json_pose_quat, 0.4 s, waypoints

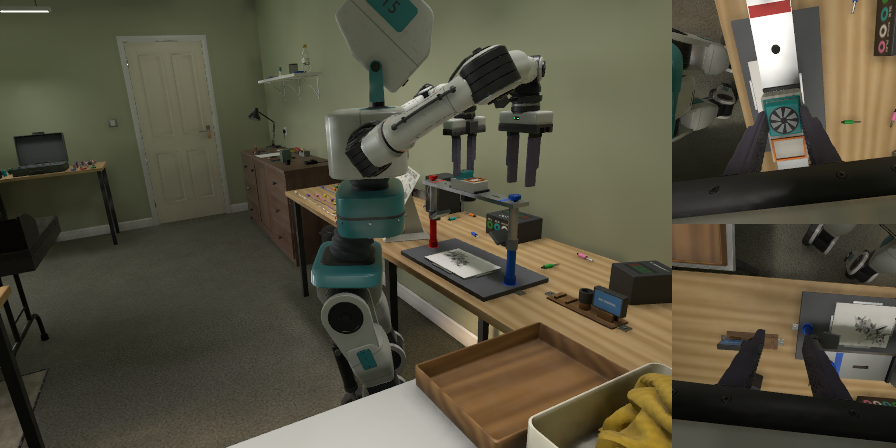R 420 -140 337, -1 0 -100, -42 91 0, 52. L 337 162 308, 0 0 -100, 87 48 0, 42. Base. Camera 74 -1229 576, -11 95 -29, 99 9 -7
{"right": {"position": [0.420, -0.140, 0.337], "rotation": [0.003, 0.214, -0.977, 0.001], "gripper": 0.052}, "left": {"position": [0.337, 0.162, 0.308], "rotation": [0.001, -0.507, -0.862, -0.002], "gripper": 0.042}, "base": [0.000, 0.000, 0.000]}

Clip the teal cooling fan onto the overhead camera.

{"left": {"position": [0.337, 0.162, 0.306], "gripper": 0.032}}
